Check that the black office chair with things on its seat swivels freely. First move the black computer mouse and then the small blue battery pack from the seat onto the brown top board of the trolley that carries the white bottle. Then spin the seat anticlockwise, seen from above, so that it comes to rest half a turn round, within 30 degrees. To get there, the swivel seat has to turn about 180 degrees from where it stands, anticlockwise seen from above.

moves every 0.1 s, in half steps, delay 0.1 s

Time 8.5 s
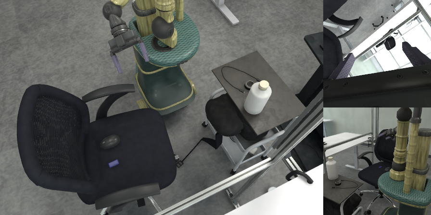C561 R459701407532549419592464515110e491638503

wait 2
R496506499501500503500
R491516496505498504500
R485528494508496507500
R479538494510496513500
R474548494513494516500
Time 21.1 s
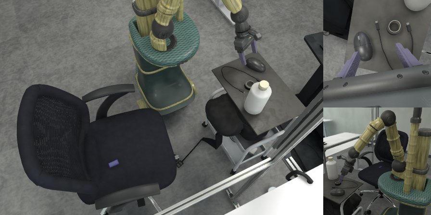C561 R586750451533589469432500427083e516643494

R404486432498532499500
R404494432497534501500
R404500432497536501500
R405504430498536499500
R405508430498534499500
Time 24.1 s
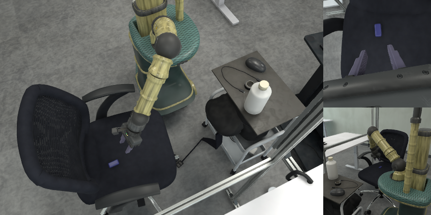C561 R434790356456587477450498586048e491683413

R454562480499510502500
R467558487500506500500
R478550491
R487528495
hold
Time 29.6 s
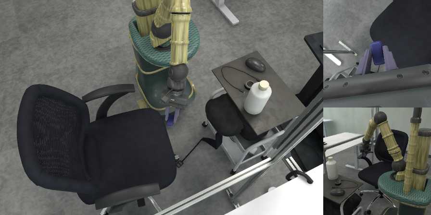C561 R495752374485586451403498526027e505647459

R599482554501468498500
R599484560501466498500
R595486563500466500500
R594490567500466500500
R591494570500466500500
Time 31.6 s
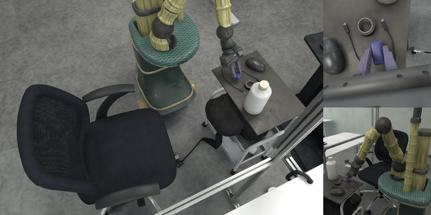C561 R575768440533585459423499436027e536653503

R499522502
hold
R500502500
R500502500
hold
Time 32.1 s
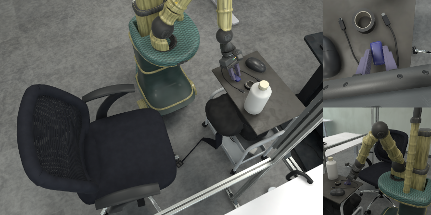C561 R575773441533585459423499436027e542657505

R500502500500500500520
hold
hold
hold
R498496499
R495480502
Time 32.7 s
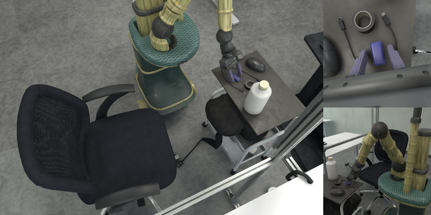C561 R575773441533585460423499436047e543658505

R490460503
R482440497
R473430487
R459426469501506498500
R447430453504514495500
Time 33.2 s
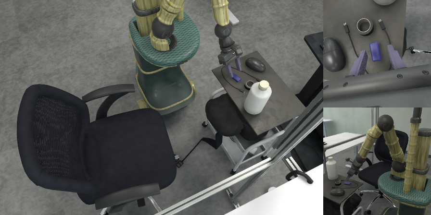C561 R571762440533585460423499436047e526647500

R443444443505520493500
R442460439505522493500
R444472439507524494538
R442478434507526492500
R440482433506528491500e473498481
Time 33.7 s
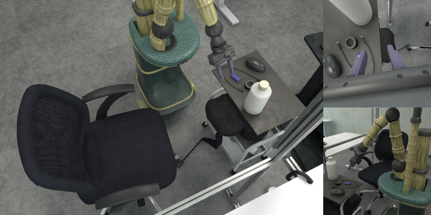C561 R557748426531586458414506449053e502640487

R436486428506530490500e483500483
R437490430506528490500e489502479
R433492424508530490500e492502471
R430496421508532490500e495504464
R429498418506532490500e495508457
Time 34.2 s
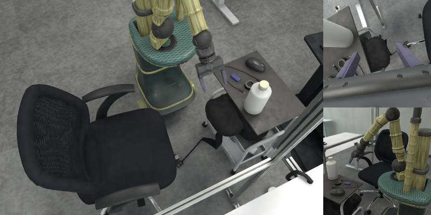C561 R541745407527586456405516474085e497640481

R427502418504532489500e494510455
R423502416504534489500e494512450
R425504417507534488500e492512445
R425504419507534488500
R423506416504534489500
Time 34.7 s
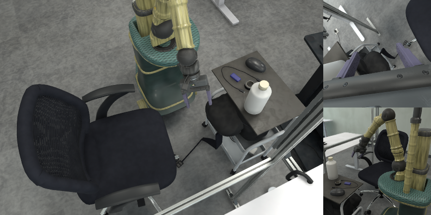C561 R522745384522586454404527505085e496642468

R426506419504534489500
R425506419504534489500
R425506419504534489500
R426508419504532489500
R425510417504534489500
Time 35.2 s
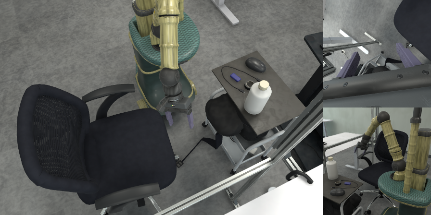C561 R502747362517586453414536536085e494649452

R425512417503534488500
R428516416503534488500
R428520416503534488500
R435528419503534488500
R437536419503534488500
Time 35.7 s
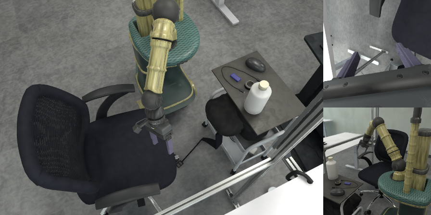C561 R483751339511587452434543562085e492661433

R443546422501532487500
R452556430500528489500
R463560440501524492500
R479562451500518494500
R488560461500512496500
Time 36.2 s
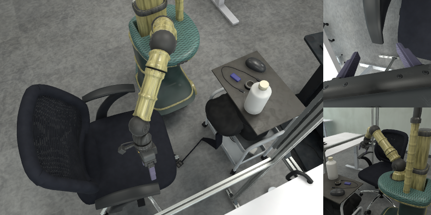C561 R469764319507587452458546578085e488681415

R492554471
R498540482
R501518492
hold
R499500502
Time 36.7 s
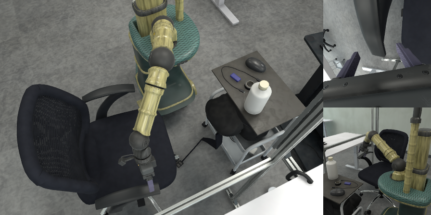C561 R467776312506587451463547580085e486692408

R499500502
R501508496
R504526484
R506544474
R505554470
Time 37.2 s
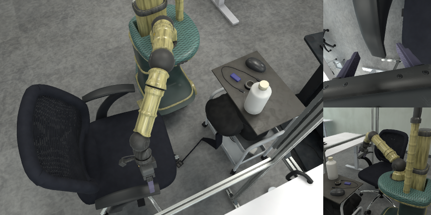C561 R468779311506587451463547580085e485695407

R505552472
R503544475
R503528482498500499460
R501514492498500499460
R501504496500500500460
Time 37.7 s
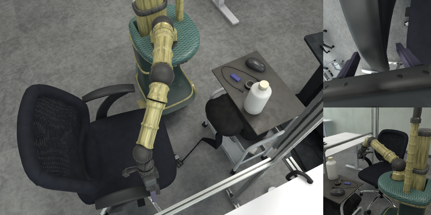C561 R469791304506587451463547580075e484709401

R499502502500500500460
R499502502500500500490
R499502502500500500490
R499502502500500500490
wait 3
R510502508500494500500
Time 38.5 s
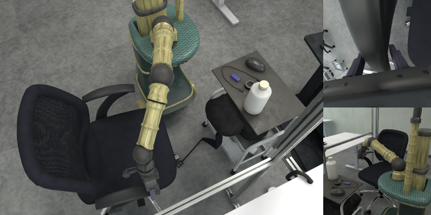C561 R469791303506587451463548580055e484710401

R521502517500490500500
R532502528500484500500
R539502537500478500500e508460514
R549502550500472500500
R556502561500468500500
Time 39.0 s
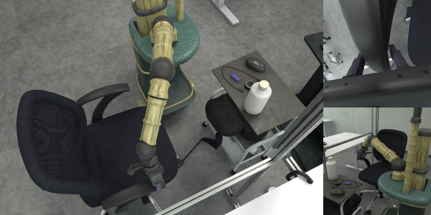C561 R477791310513587452454548575055e485703403

R558502572500464500500
R558500581500462500500
R555500590500460500500
R548500592500460500500
R542500596500458500500
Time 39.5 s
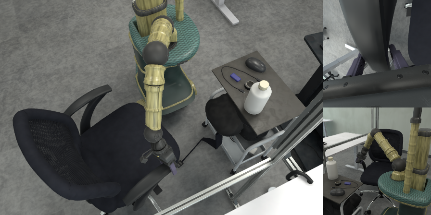C561 R491791331527587459432547556055e480687411

R535500597500458500500
R526500598498460499500
R521500601499458497500
R512500601501458498500
R505500601499460497500
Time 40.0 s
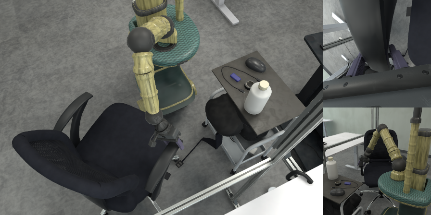C561 R498791358539587471416547528055e468677419

R498500603499460497500
R490500601499458497500e459482529
R482500600499458497500e462484530
R476500600499458497500e460486530
R468500597499458497500e460488530
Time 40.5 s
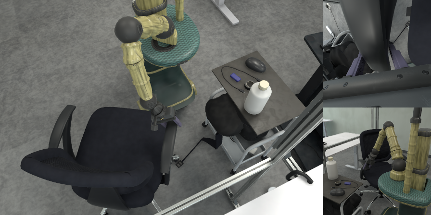C561 R495792386547587487412547497054e457671427

R463500595499458497500e462488530
R453500591499458497500e465490529
R448500589499458497500e466492527
R441500584499458497500
R434500579499458497500
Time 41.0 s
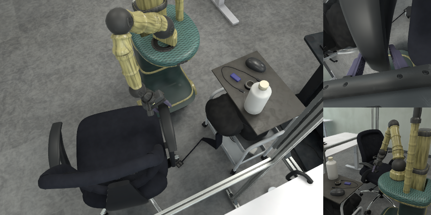C561 R483792411548587505418547466054e448667435

R427500577499458497500
R423500571499458497500
R419500565499458497500
R415500559499458497500
R409500552499458497500
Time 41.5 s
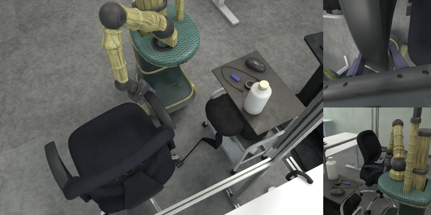C561 R463791430543587522436547440054e442666442

R404500546499458497500
R401500538499458497500
R399500533499458497500
R397500526499458497500
R396500519501458496500
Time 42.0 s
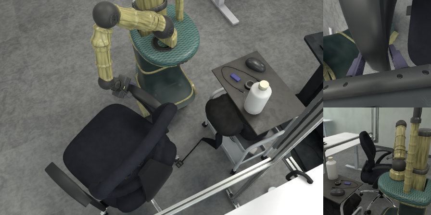C561 R437791440533587536461547421054e435668445

R395500510501458498500
R393500503501458498500
R394500495501458498500
R395500489501458498500
R396500480501458498500
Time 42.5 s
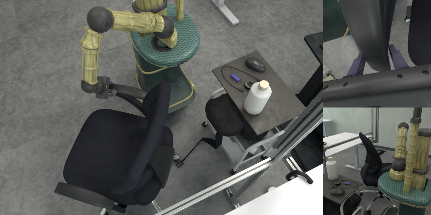C561 R409791441518587545492547412054e427674446

R398500475501460498500
R405500469501460498500
R414500466501464498500
R427500467501468498500
R435498468503470499500
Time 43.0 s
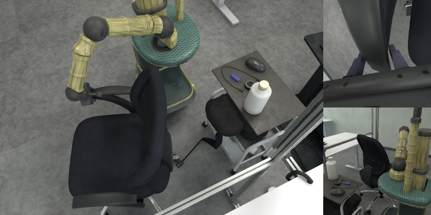C561 R385792432502587549521547414054e421683444

R447498471503474499500
R458498477503478499500
R469498481503482499500
R477498487503486499500
R487498495
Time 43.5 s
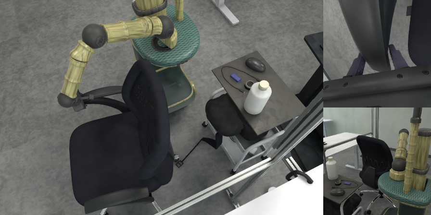C561 R373792425494587548536547419054e418690441

R494498500
hold
hold
R497498503503496499536
hold
hold
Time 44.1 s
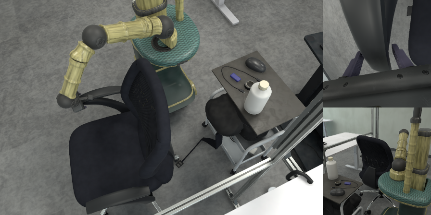C561 R372791424493587549538547420077e417691440

R500500500
R501490496
R501472487
R502452477
R504438474
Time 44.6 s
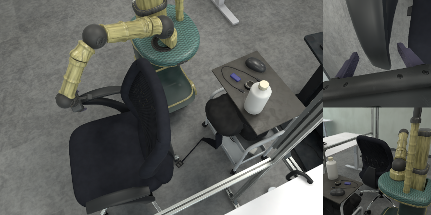C561 R372788423493587549538548421090e418690440

R503428475
R502420479
R502422484
R503430488
R501440492
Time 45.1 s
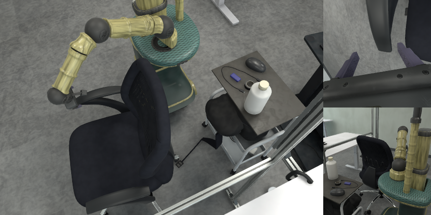C561 R373768417493587549538548421090e423683441

R501450496
R501464498
hold
hold
hold
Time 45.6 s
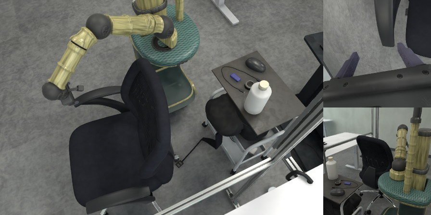C561 R374759416493587549539548421090e425679443

hold
hold
hold
hold
hold
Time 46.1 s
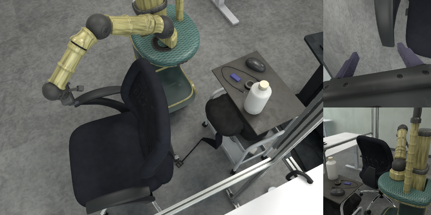C561 R374759416493587549539548421090e425679442

hold
hold
hold
hold
hold
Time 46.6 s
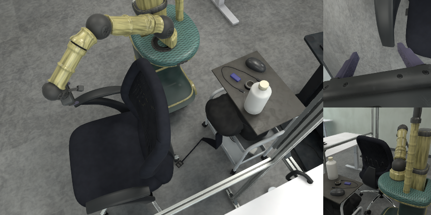C561 R374759416493587549539548421090e425679442

done
